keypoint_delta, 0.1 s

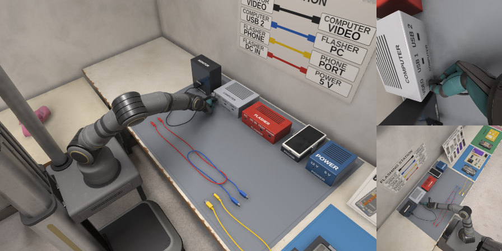R 35 761 920, 37 14 92, 13 97 -20, 0, tips 16 30 104, 13 48 105, 5 38 53. Base. Camera 796, -7 70 71, 99 11 0

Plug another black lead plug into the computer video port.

R502500502t503529485i507472483m500500500 B500500500
